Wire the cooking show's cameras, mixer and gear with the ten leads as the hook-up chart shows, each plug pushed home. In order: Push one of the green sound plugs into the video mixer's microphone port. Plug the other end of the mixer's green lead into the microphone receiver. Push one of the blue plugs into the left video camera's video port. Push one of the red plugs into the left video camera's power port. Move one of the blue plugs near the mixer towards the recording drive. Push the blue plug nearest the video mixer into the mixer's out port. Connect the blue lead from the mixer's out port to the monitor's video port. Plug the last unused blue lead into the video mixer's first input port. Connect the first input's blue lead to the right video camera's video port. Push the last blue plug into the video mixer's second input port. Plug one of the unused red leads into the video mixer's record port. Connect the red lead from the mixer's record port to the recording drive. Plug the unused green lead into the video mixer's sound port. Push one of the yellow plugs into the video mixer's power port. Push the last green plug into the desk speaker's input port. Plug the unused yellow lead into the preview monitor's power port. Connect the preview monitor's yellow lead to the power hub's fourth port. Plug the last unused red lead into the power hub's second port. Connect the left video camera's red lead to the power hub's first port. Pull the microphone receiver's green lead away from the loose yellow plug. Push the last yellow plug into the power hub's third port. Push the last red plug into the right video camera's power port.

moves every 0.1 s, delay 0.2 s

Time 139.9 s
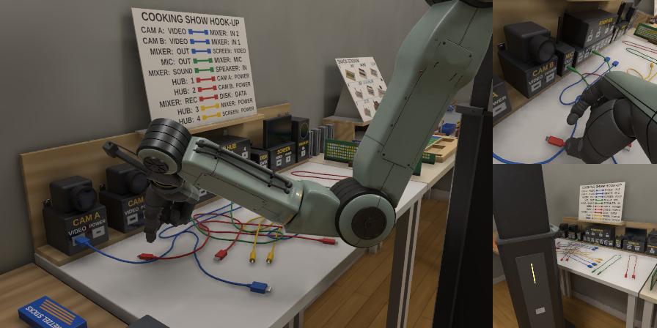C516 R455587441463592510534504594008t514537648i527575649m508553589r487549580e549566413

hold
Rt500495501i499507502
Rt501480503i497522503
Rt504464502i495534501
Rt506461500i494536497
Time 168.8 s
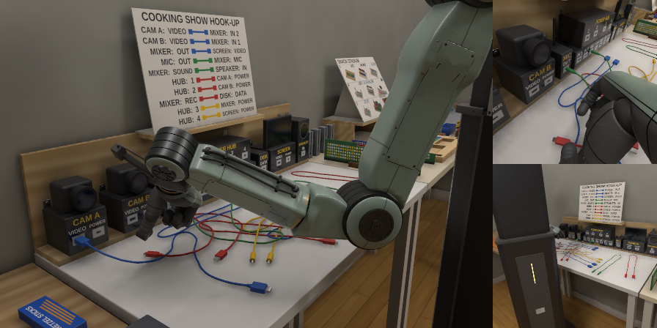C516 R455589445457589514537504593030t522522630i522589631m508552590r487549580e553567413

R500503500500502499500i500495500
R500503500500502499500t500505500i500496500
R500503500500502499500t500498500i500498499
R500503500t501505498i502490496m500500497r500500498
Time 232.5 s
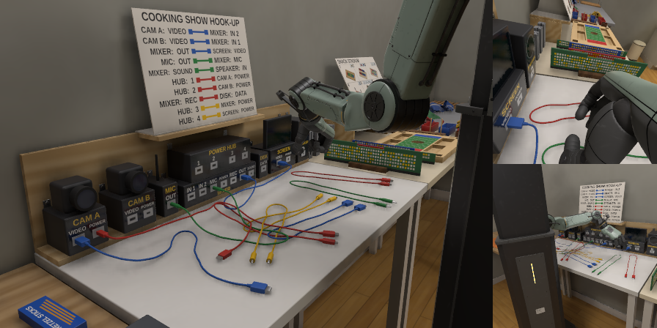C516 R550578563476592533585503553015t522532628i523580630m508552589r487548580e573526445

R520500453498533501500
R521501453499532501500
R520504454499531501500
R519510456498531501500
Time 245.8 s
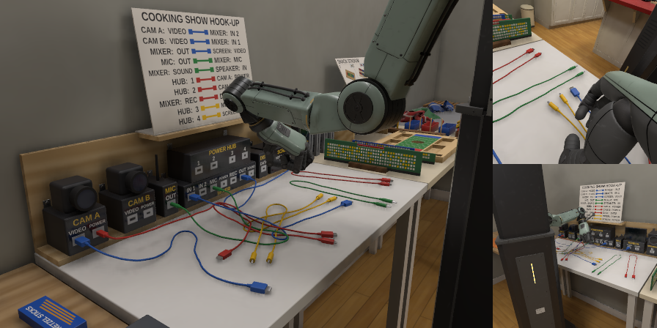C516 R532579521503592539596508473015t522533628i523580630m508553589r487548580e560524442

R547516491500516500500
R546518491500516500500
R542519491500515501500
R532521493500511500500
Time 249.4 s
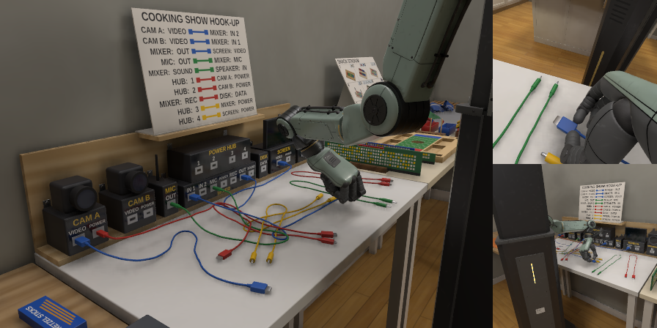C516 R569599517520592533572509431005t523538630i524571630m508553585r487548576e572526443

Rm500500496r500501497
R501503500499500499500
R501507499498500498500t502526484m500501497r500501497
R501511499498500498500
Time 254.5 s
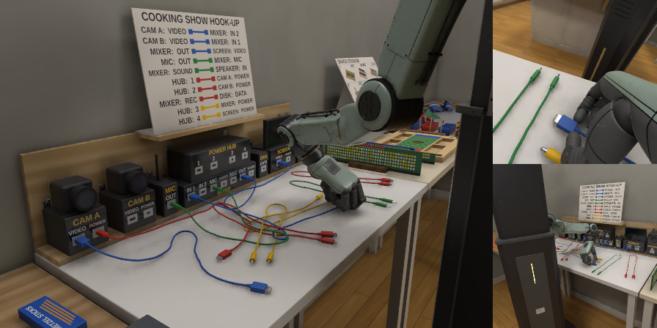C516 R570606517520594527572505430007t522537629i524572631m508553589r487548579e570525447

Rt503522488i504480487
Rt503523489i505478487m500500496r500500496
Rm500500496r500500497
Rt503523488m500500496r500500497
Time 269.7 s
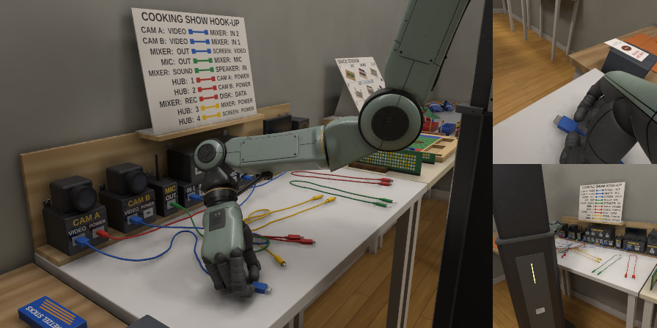C516 R504605415537593494477503403008t523537629i524575631m507552589r487548580e563528424

Rt501507496i502492495m500500499r500500498
Rt502516491i504484490m501500496r500500496
Rt502523488i504479487
R500499500m500500496r500500496
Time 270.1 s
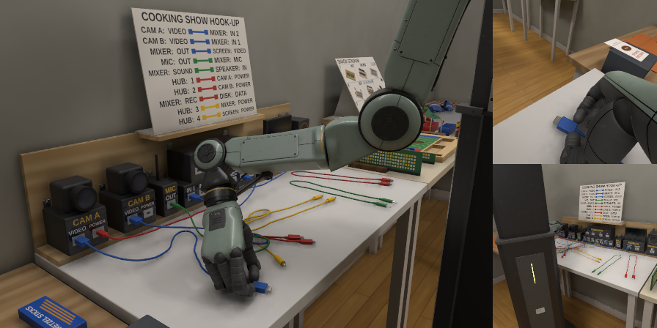C516 R504605415537593494477503403006t523537628i524572630m507552589r487548579e563528424

R500497500t503523488i501477486m500500496r500500497
R500494500m500500496r500500497
R500489500m500500496r500501497
R500487500m500500496r500501497
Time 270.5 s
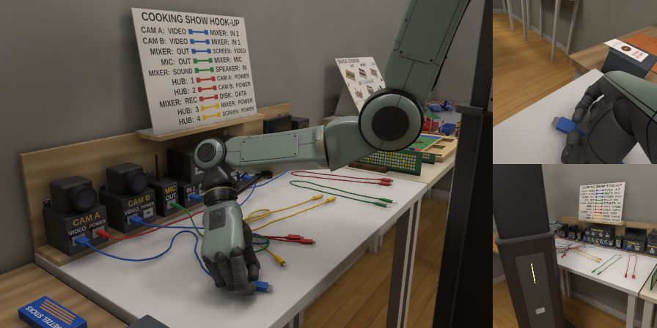C516 R504604415537593494477503403004t522539628i526572631m508552584r487549574e563528423

R501489500
R501493500m500501497r500501497
hold
hold
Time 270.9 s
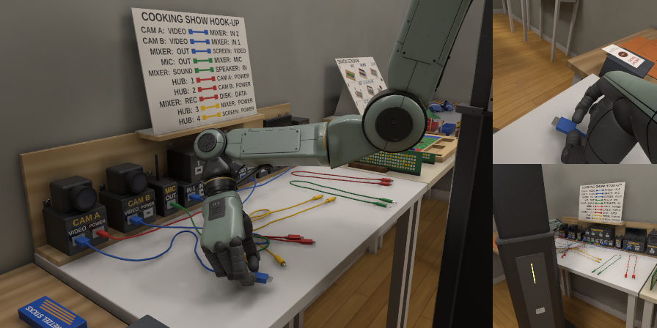C516 R504599415537593494477503403004t522539629i526571631m508552579r487549571e565528423

R499500500m500501499r500502499
hold
hold
R499495500500502500500
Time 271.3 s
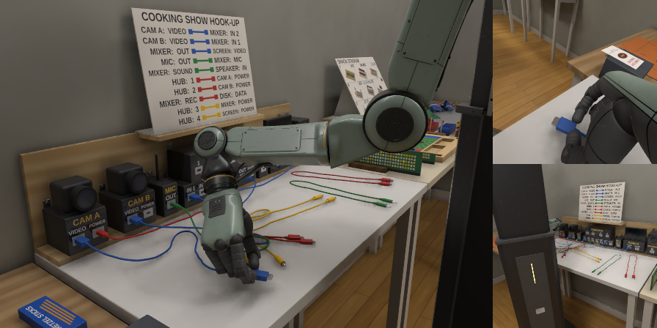C516 R504599415537593494477503403005t522539629i526571631m508554577r487551568e565528423

R498490501500506500500
R495484502500512500500
R491479503500519500500
R488477504500524500500
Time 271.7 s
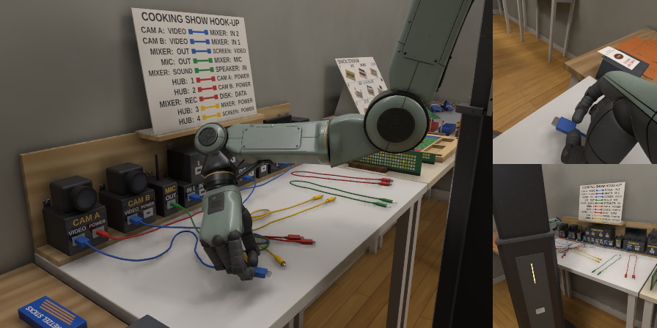C516 R504596416537593492473503404005t522539629i526571631m508554576r487552568e566529423

R488477504500526500500
R488478506500527500500
R488479507500527500500
R488482510500528500500
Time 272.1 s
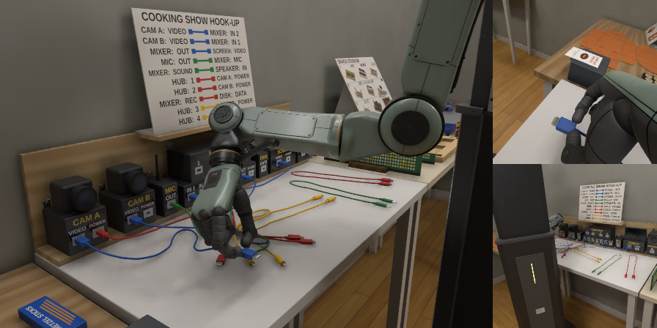C516 R499586417532593481442503419005t522539629i526571631m508554576r487552568e573530421

R489484513500528501500
R490486515500527501500t504523487
R490487515500527500500
R490487515500527500500
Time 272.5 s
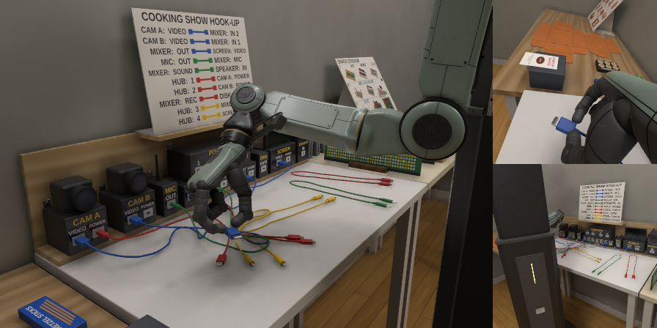C516 R493578421521593469413503451005t522539629i526571631m508554576r487552568e581531418

R490488516501528500500
R492490518501528500500
R495493521500527500500
R498498525501527500500
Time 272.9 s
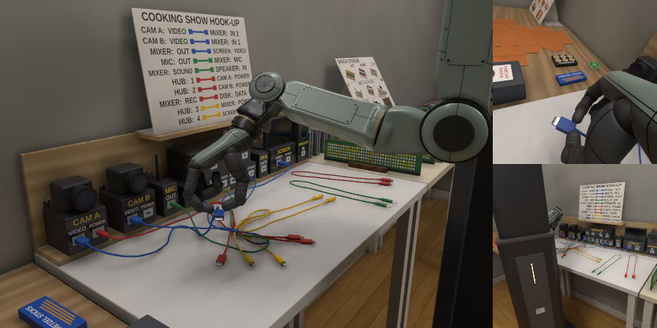C516 R488572428506593463400503491005t523539629i526571631m508554576r487552568e588531415

R500501528501528500500
R500502529501528501500
R501502529501528500500
R501503529501527500500
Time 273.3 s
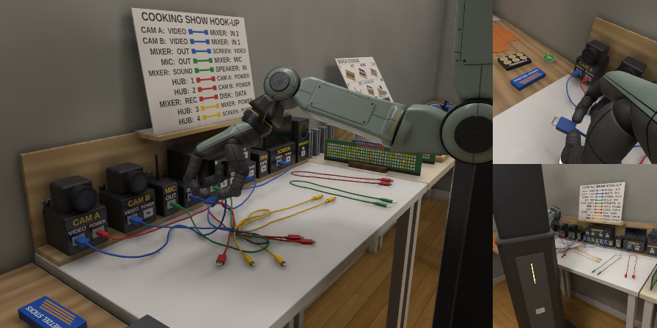C516 R485570439490593463406503533005t523539629i526571631m508554576r487552568e595530411

R501504530501527500500
R502505530501528499500
R502507531501528499500
R503510532502528499500
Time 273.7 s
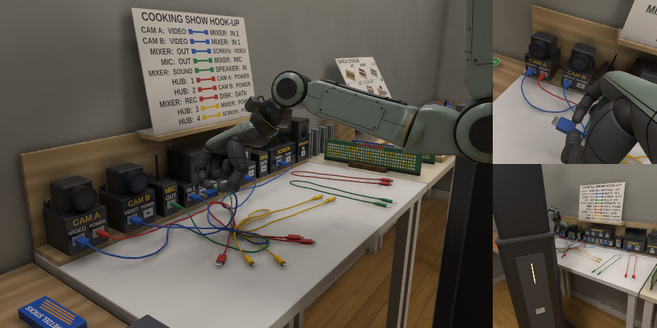C516 R485571452475592470428503569005t523539629i526571631m508554576r487552568e598530409

R504512532502528499500
R504512532501527499500
R504513532501528499500
R504514533501528499500
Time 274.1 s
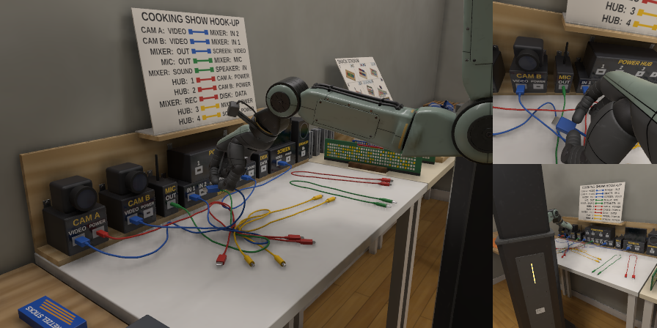C516 R486574467466592483464503593005t523539629i526571631m508554576r487552568e597530410

R503515533501528499500
R501518535500528499500t505523487i504477484
R499521536499527499500
R498523536499527499500
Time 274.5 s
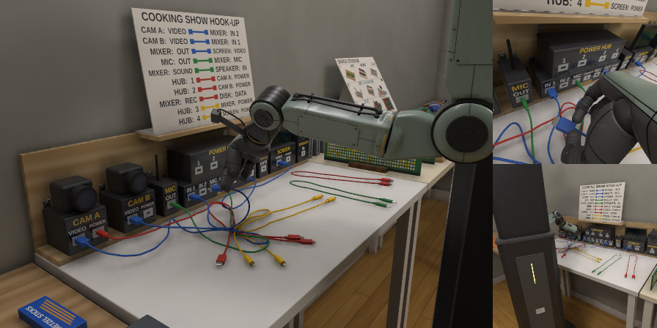C516 R488580482462592499506504600005t523539629i525571631m508554576r487552568e589531414

R497522535500526500500i505478485
R494519532500521500500
R491516527500515499500
R488511520500508499500
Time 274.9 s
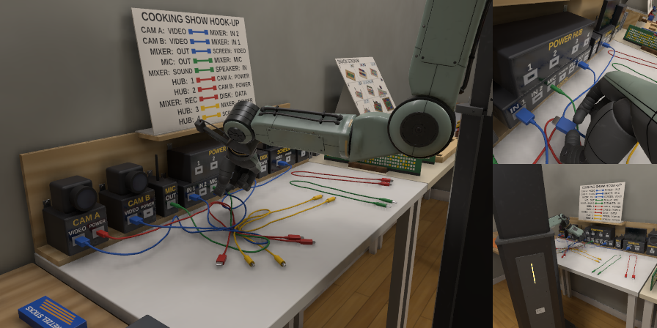C516 R487590499463592512545506589005t524538629i524571631m508554576r487552568e574530422

R487505513500503499500
R491502508
R495500504
hold
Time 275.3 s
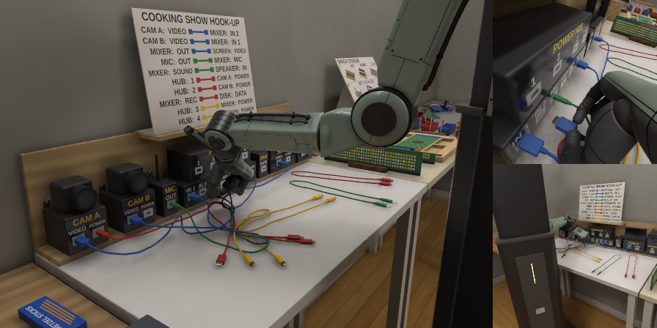C516 R482595508465592517557506582005t524538629i524571631m508554576r487552568e562527429

R500500500
hold
hold
R499500501502497500500
R497499501504495499500
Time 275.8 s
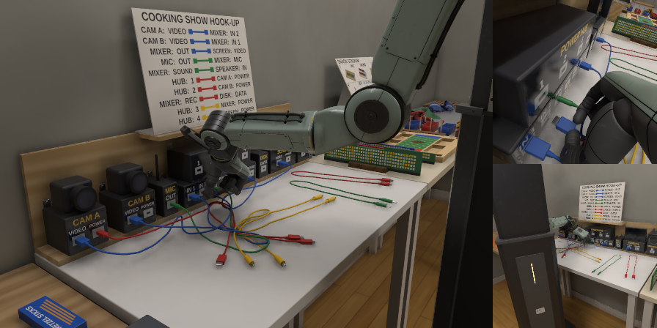C516 R481595509466592517558506582005t524538629i524571631m508554576r487552568e560526430

R497499502504494499500
R496500503504495499500
R496500504503497500500
R495499504
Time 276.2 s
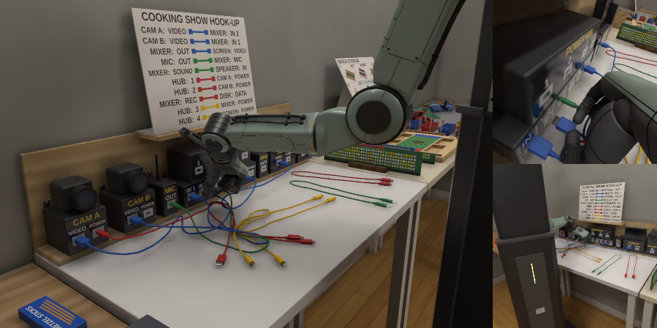C516 R480595510466592519552502585005t524538629i524571631m508554576r487552568e561527430

R496500503
R497499502501500499500
R497499501
hold
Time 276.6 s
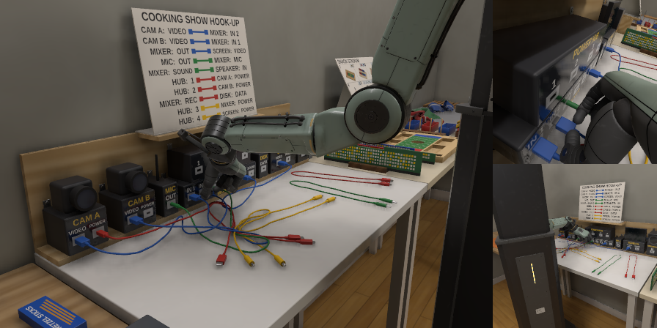C516 R478595512465592520550500587005t524538629i524571631m508554576r487552568e560526430

hold
R496499502
R495499503
R493499504
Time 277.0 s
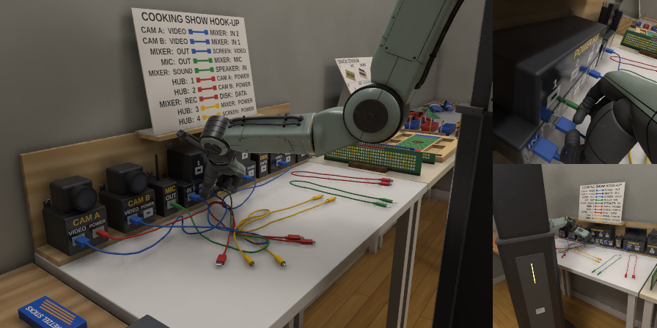C516 R478595512466592521550498587005t524538629i524571631m508554576r487552568e559526430

R491499505
R490499506
R490499505
R491499505t502523487
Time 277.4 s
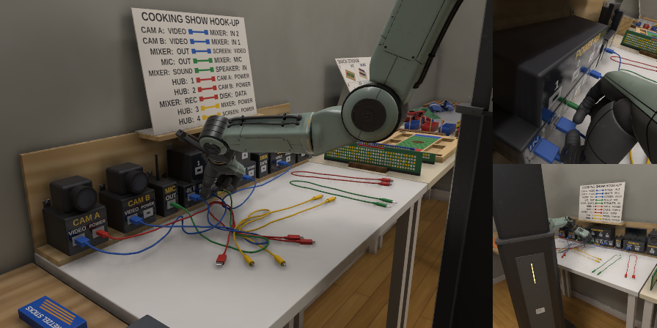C516 R478595512466592521550498587005t523538629i524571631m508554576r487552568e558526431

hold
hold
hold
R494499503t502518491i504483490
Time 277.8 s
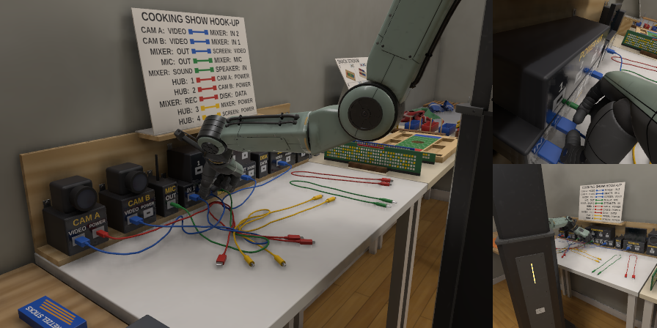C516 R477595513466592521550498586005t523538629i524571631m508554576r487552568e557525432

R495499502t500506497i501494497
R496499502t500499500i500501500
R498500501
R500500500t501499500i500501500
R502499499t501498500i500501500
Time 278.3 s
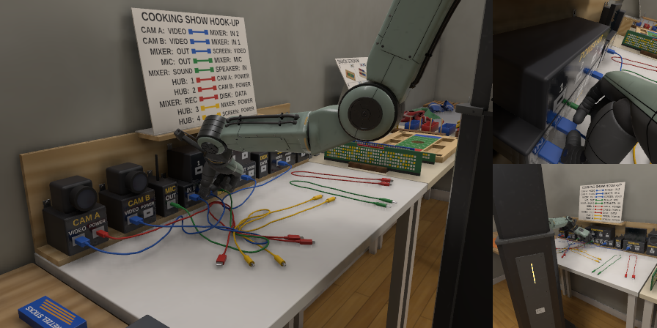C516 R477594513466592521550498586006t522538629i524571631m508554576r487552568e557525432

R503495498t500496500i499504500
R505491496t500495500i499507500m500499504r500498503
R509488493t499497500m500500507r500497507
R511486490t499500500m500500507r500497508
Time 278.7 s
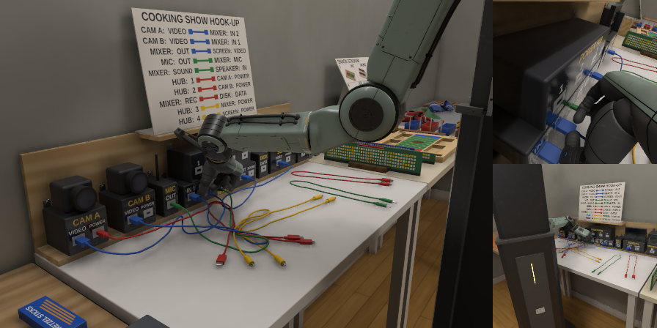C516 R477593513466592521550498587009t523536628i524573631m508554576r487552568e558526431

R511489491m500500507r500499507
R508492494i500500499m500499506r500499505
R505496496m500499505
R501499499i500499500r500500502
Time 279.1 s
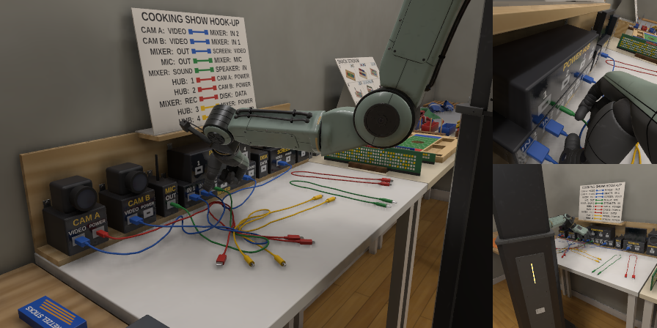C516 R481588509466592521550498587014t522534629i523579631m508554584r487549576e564528428

hold
Rm500500501
hold
hold
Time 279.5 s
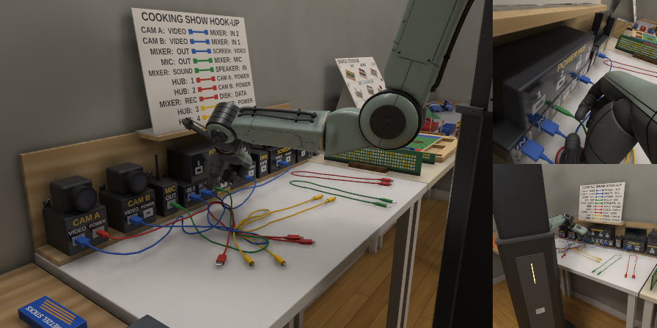C516 R483587508466592521550498587013t522534628i523579631m508553589r487548579e565528427

Re500504500
Re500508500
R500499500e501511500
Re500513500
Re500515500
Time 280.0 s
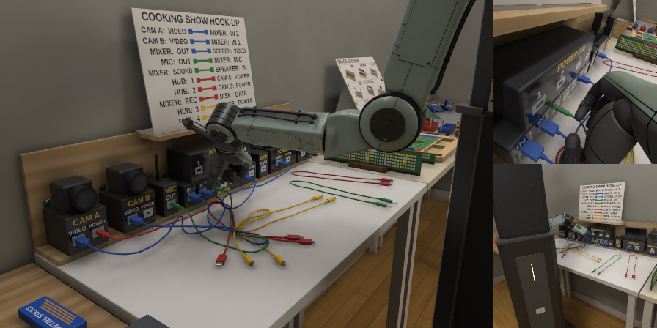C516 R483587508466592521550498587012t522534628i523578631m508553589r487549580e566530427

Re500517500
Re500518500
Re499519500
Re499520501
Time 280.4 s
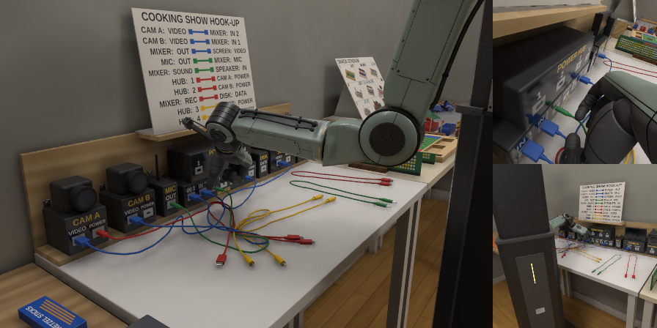C516 R483587508466592521550498587012t522534628i523578631m508553589r487549580e566536427

Re498520501
Re497519501
Re497519502
Re497519502
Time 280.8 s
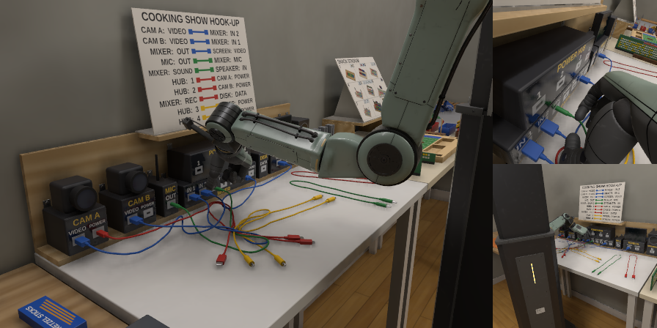C516 R483587508466592521550498587012t522534628i523578631m508553589r487549580e566545427

Re496519502
Re496518502
Re496515502
R500501500e497512502
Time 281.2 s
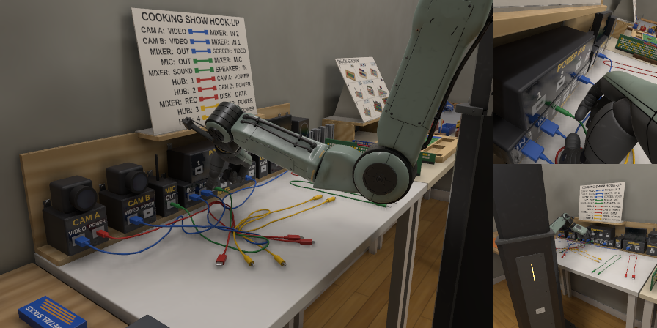C516 R483587508466592521550498587012t522534628i523578631m508553589r487549580e564554427

Re497510501
Re498508501
hold
hold
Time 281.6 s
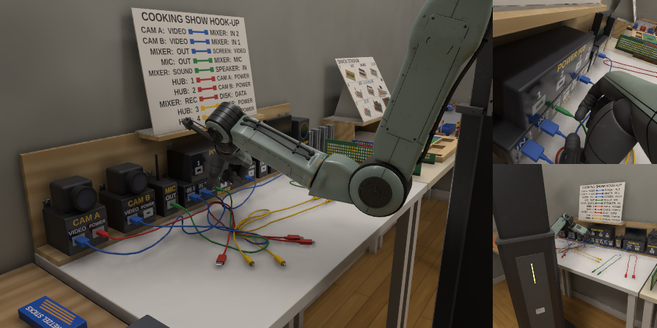C516 R483587508466592521550498587012t522534628i523578631m508553589r487549580e563560428

hold
hold
R506501503499500498500
R514501508498500497500
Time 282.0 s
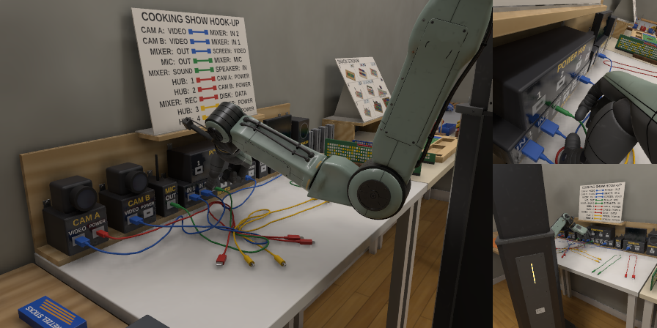C516 R483587508466592521550498587012t522534628i523578631m508553589r487549580e563561428

R526501514496499494500
R536501519494499491500
R542501522494499490500
R544502523494499489500
